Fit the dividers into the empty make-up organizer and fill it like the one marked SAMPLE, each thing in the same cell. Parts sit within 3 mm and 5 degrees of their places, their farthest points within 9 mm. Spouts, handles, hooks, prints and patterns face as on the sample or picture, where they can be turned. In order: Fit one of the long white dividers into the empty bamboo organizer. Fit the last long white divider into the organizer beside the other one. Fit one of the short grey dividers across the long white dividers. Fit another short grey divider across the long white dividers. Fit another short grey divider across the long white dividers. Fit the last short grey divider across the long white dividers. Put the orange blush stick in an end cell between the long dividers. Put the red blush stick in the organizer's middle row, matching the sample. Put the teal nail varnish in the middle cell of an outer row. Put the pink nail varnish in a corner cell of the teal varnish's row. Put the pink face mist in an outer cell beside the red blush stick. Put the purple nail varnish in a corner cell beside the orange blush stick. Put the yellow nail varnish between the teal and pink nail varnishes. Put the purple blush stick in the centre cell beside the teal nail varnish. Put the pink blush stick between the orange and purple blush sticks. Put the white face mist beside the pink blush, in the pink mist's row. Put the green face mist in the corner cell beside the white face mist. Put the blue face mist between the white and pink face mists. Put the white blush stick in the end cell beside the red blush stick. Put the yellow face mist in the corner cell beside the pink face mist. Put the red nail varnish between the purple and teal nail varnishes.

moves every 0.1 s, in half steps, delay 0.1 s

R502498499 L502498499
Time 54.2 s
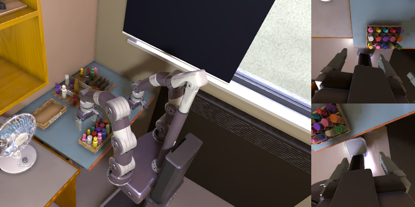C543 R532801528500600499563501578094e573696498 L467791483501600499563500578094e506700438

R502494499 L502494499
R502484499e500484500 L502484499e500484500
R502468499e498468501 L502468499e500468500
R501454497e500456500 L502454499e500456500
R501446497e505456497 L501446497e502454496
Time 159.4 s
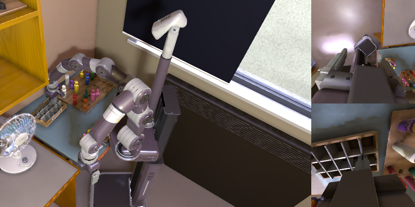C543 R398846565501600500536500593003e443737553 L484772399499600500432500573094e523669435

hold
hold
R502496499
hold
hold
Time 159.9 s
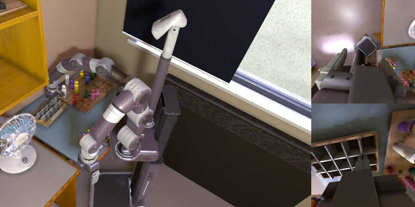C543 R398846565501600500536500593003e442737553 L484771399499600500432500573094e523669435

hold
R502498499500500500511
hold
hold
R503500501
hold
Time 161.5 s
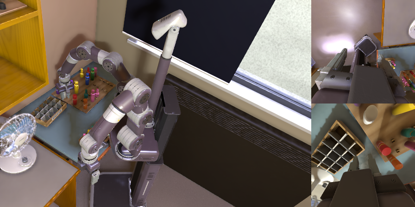C543 R419831568500600499585501553030e454714557 L485772398499600500432500573094e523669435

R607490515497592499504
R600494512497584499500
R585500510497572499500
R562506508497552499500
R538510504499532498500
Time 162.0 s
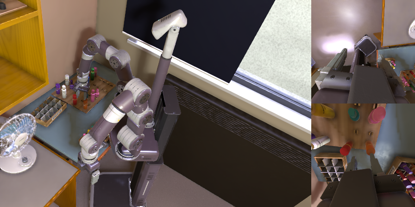C543 R443829572498600497599501484041e466706563 L485771399499600500432500573094e523669435

R517508501
R506504501499504498503
hold
hold
R502498499
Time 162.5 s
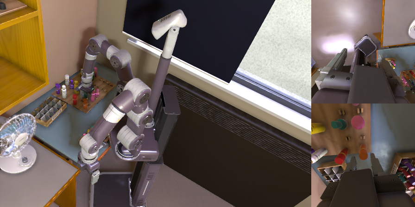C543 R449831574498600496593500463044e467706565 L485772399499600500432500573094e523669435

hold
hold
R502512499503500501500
R503526498504500500500
R503532498
R502530499
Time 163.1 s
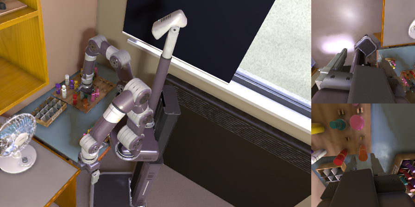C543 R450834573499600498593501463044e466709566 L485771399499600500432500573094e523669435

R502518499
hold
hold
R502498499500500500477
hold
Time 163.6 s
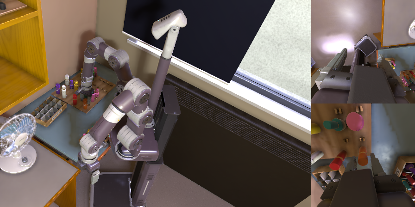C543 R450838573499600498593501464044e464712566 L485771399499600500432500573094e523669435

hold
hold
hold
hold
R502480499
R498458497500496500500
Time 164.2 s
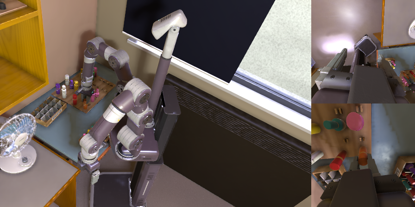C543 R450838573499600498593500463027e464712566 L485772399499600500432500573094e523669435

R484434489500482500500
R466424476502466499500
R441434459502442499500
R417454444502420499500
R406476437502408499500
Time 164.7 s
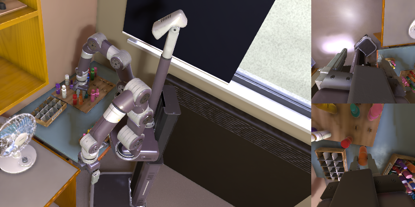C543 R440822567499600499600501495027e466700558 L485771399499600500432500573094e523669435

R403492436503406501500
R404498438501406502500
R406500437500406500500
R404500435500406500500
R403500436498406501500
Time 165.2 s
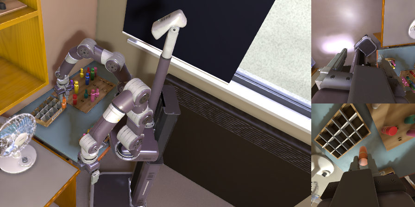C543 R415820550500600501569499572027e455704545 L485772399499600500432500573094e523669435

R403498436498408501500
R406500437498408501500
R414504443499416503500
R430508452499430503500
R450512466501450502500
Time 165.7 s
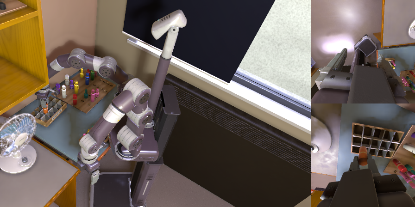C543 R391821534500600500497500600027e445716535 L484772398499600500432500573094e523669435

R470514479500468500500
R486508490498484501500
hold
hold
hold
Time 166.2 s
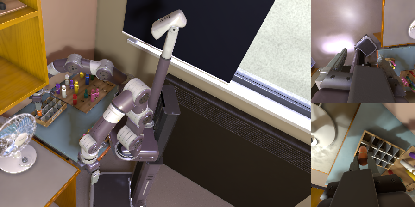C543 R386823530500600500477500597027e441724532 L485772398499600500432500573094e523669435

R502514503
R503528505500498500500
R502544503
R501550502
R503544501
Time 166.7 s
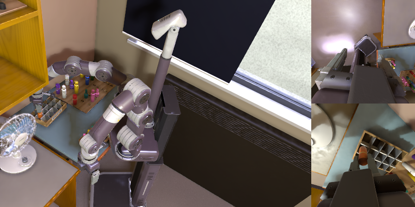C543 R386829531500600499476501597027e440728533 L485772398499600500432500573094e523669435

R503532501
R502520499
R503510501501500502514
hold
R503502501500500500500
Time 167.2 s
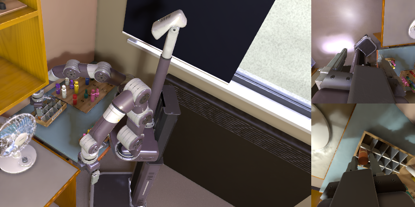C543 R386837531500600500476500597041e439734533 L485772398499600500432499573094e523669435

R500498500
hold
hold
hold
hold
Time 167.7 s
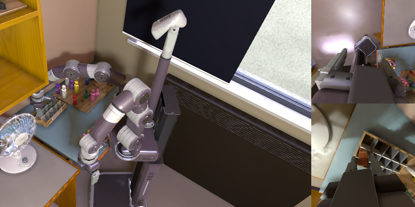C543 R386837531500600500476500597041e439734532 L485772398499600500432500573094e523669435

R503480501
R504462502500498500500
R515446512500488500500
R530440528500474500500
R551456555500450500500
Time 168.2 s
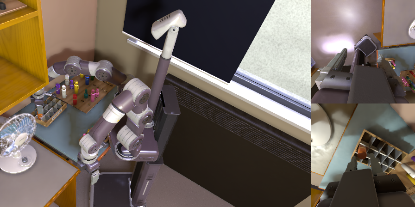C543 R387829533499600500470500595041e440728533 L484772398499600500432500573094e523669435

R574480579501428497500
R583498590501418497500
R584504591502416499500
R587506592502416499500
R585506590501416497500
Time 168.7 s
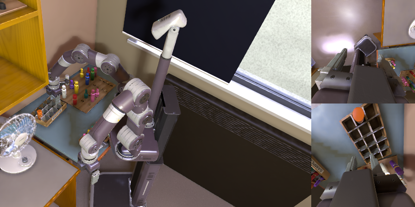C543 R406826554499600499418500557041e448714545 L485772399499600500432500573094e523669435

R585506590501416497500
R584506589502418499500
R574506579502428499500
R561508566502440499500
R540514541502460499500
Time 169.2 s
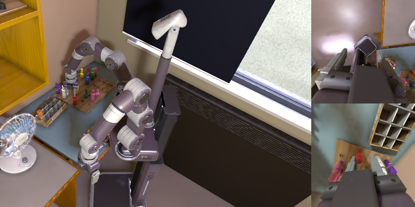C543 R426828576500600499401500490041e457710560 L485771399499600500432500573094e523669435

R523518521502480499500
R509512506
hold
hold
hold
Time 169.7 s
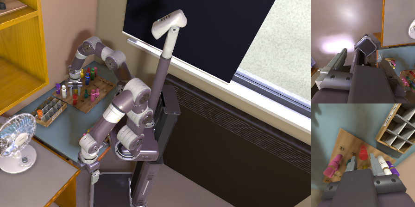C543 R430831580500600499403500476041e459711565 L484772399499600500432500573094e523669435

R500506500
R498516501
R498524501
R500526500501498502500
R502524499
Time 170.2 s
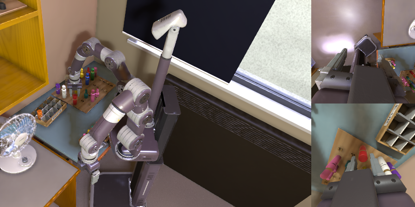C543 R429835580500600499403500476041e458714566 L485771399499600500432500573094e523669435

R502518499
hold
hold
R502498499
R502498499500500500480
hold
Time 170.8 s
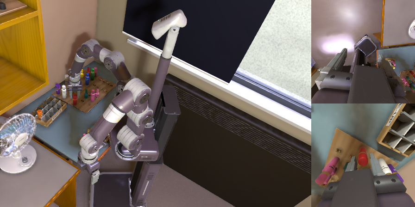C543 R429838580500600500403500476041e457718566 L485772399499600500432500573094e523669435

R502498499
hold
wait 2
R502478499
R501458497500506500500
R493448493500530500500
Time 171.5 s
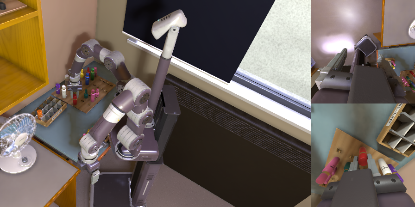C543 R429837580500600500403500476027e457716566 L484772399499600500432500573094e523669435

R481446486500556500500
R472458482500578500500
R467472481498590501500
R466484479498594501500
R466486479498594501500
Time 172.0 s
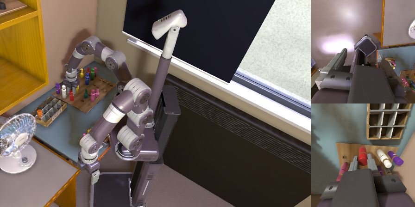C543 R424826577500600500404500529027e458709561 L485772398499600500432500573094e523669435

R467488478500594500500
R467490478500594500500
R467492478499596503500
R467492478499596503500
R468492480498594501500
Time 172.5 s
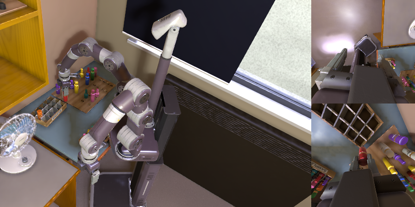C543 R414823571500600500460500592027e454710557 L485772399499600500432500573094e523669435

R467494478498596501500
R467494478501596502500
R467494478501594502500
R466494479499594503500
R468496480498594501500
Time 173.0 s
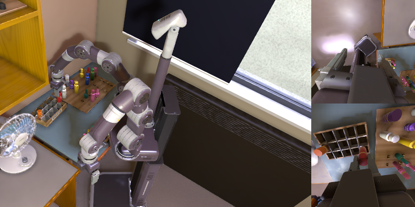C543 R405822565500600501544499590027e451713552 L484772399499600500432500573094e523669435

R468496480498592501500
R471500480499588503500
R479506485501564502500
R487510491501538502500
R497508495498518501500
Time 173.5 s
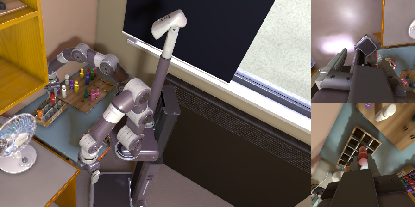C543 R397823560500600500594500533027e447717549 L484772399499600500432500573094e523669435

hold
R503498501
hold
R503500501
R503512501
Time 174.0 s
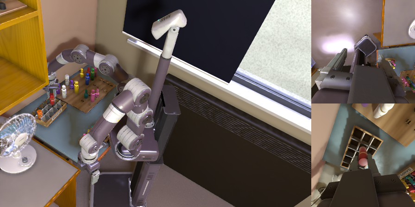C543 R396824560500600500597500526027e446719549 L485772399499600500432500573094e523669435

R503526501
R503540501
R500546500
R500542500501498502500
R502532499
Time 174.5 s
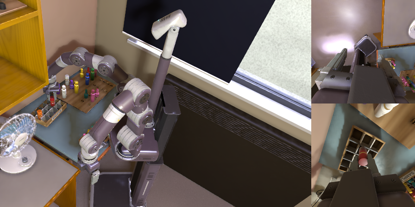C543 R396832560500600500597500526027e444725550 L485772399499600500432500573094e523669435

R504518500
R502506499500500500513
R502502499
hold
hold
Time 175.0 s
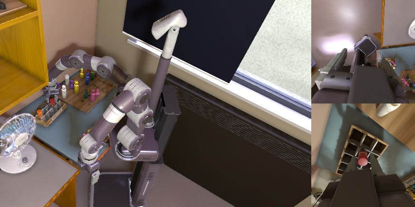C543 R396837560500600500596500527040e443729550 L485772398499600500432500573094e523669435

R503498501
hold
hold
hold
hold
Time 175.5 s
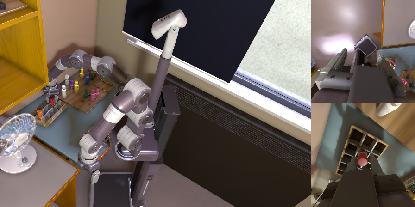C543 R396837560500600500596500527040e443729550 L485772399499600500432500573094e523669435

R502478499
R504454502500498500500
R516432511500484500500
R535424525500466500497
R558444546500440500500
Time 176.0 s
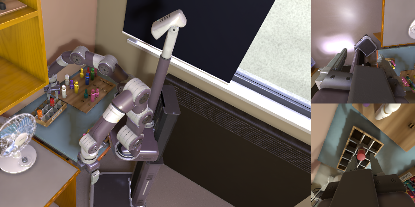C543 R398827562499600500594500534039e445722550 L484772398499600500432500573094e523669435

R580478563501416497500
R588502572501404497500
R589514574501402497497
R591518573501402497500
R591518573502402499500
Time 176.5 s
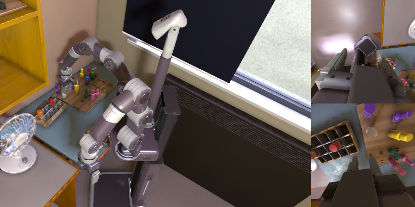C543 R418824579499600499542501591034e456711560 L485772399499600500432500573094e523669435

R591516573502402499500
R590518571502404499496
R584520565502410499500
R573520556502422499500
R551522539502446499500
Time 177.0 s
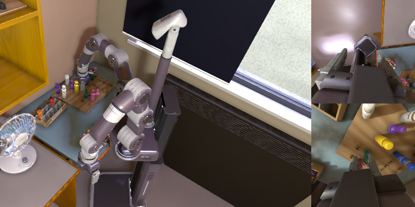C543 R440829597499600499460501592030e466710574 L485771399499600500432499573094e523669435

R528522522502470499500
R513514509502488499500
R506504501502496499500
hold
hold
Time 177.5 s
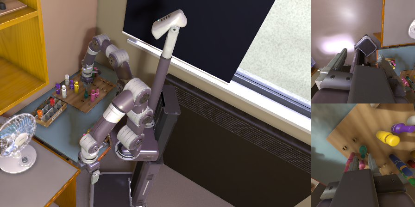C543 R445833602500600499442500582030e469713579 L485771399499600500432500573094e523669435

R502512499
R499528498
R499532498
R502528499
R502516499
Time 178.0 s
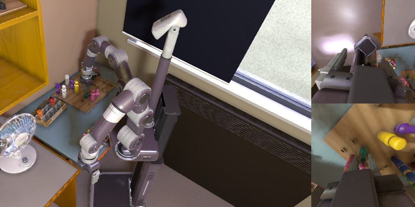C543 R445838601500600500442500582030e468717580 L485771399499600500432500573094e523669435

hold
hold
R502498499500500500479
hold
hold
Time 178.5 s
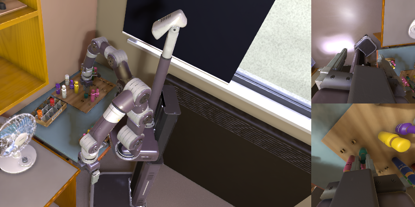C543 R445840601500600500442500582015e467719581 L485771399499600500432500573094e523669435

hold
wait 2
R502480499
R500458496500504500500
R488432481500516500500
R474422462500532500500
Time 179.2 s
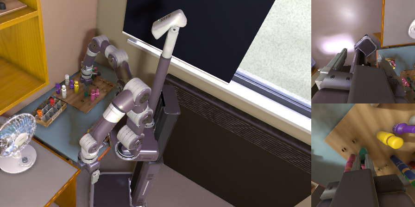C543 R445834601500600500444500583015e468716580 L485771399499600500432500573094e523669435

R453432437500556500500
R435454416500578500500
R425478403498588501500
R421492401498592501500
R420498399498594501500
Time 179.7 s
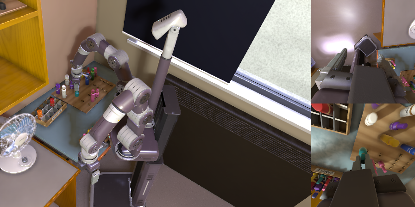C543 R430822582500600501502499600015e464705565 L485772399499600500432500573094e523669435

R421500398499594503500
R424500399498594504500
R424500402498592504500
R433504412498580504500
R444508427498568501500
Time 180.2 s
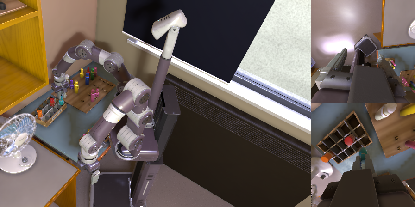C543 R410822556501600501576499565015e453709549 L485772398499600500432500573094e523669435

R462512451498548501500
R476514470499530503500
R490510485
hold
hold
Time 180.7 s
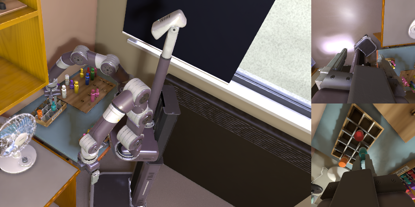C543 R402826546500600500592500539015e448715542 L485772398499600500432500573094e523669435

hold
R501512502
R501526502
R503542501
R502548499
R502544499
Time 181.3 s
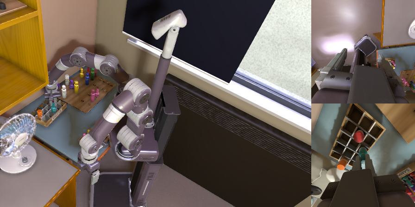C543 R402831546500600500592500539015e446719542 L485772398499600500432500573094e523669435

R503532501
R501518502
R503508501500500500513
R502502499
hold
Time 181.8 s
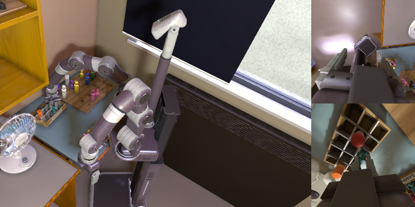C543 R402839547500600500592500539028e444725542 L485772398499600500432500573094e523669435

hold
hold
hold
R503478501
R505458504
R517440515500496500500
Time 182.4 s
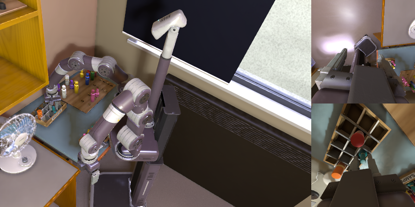C543 R402838546500600500592500539028e444724542 L484772398499600500432500573094e523669435

R535436532500492500500
R560450557500486500500
R581470579499482498500
R589484588499480498500
R593490590501478497500
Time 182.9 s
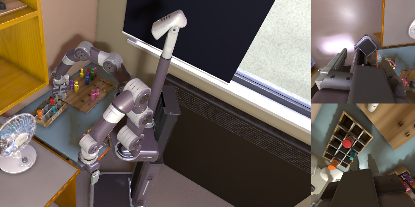C543 R413825558500600500588500547028e453710549 L485772398499600500432499573094e523669435

R594490589502478499500
R593490590502478499500
R592490589502478499500
R594490589501478497500
R594490589501480497500
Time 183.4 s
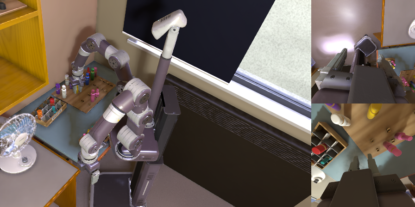C543 R436822582499600500577501564028e466703565 L485772399499600500432500573094e523669435

R593490590502480499500
R591494587502480499500
R585504581502480496500
R565528561502484496500
R540552536502490499500
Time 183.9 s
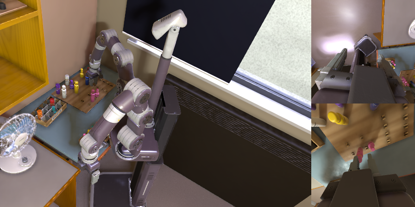C543 R459821605499600499564501577028e480702579 L485771399499600500432499573094e523669435

R518556517
R506544506
R501524502
hold
hold
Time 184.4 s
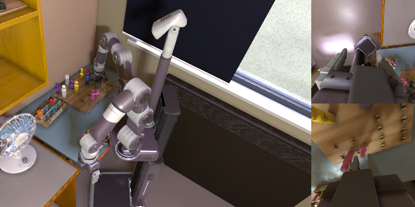C543 R464832610500600500560501580028e481711586 L485771399499600500432500573094e523669435

R502498496
hold
R501506497
R500516496
R501524497
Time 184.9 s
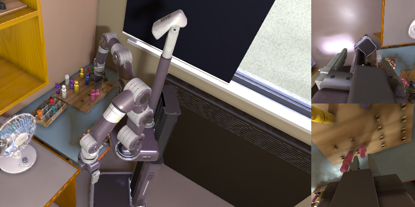C543 R464833610500600500560500580028e481712586 L485771399499600500432500573094e523669435

R502526499
R502522499
R501516497
R501508497
hold
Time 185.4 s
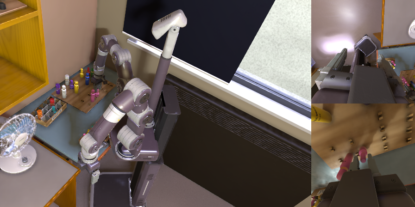C543 R464839609500600500560500580028e479717588 L485771399499600500432500573094e523669435

hold
R500498500500500500481
hold
hold
R502498499
